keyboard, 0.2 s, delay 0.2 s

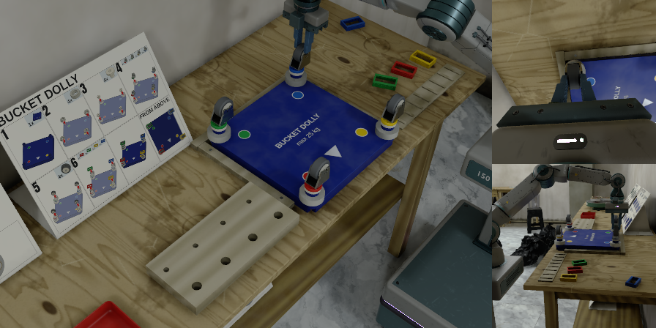R 158 1060 1448, 0 100 0, 73 1 -68, 21. Base. Camera 1200, 1 72 69, 100 -1 0

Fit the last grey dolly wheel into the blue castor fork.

> z12
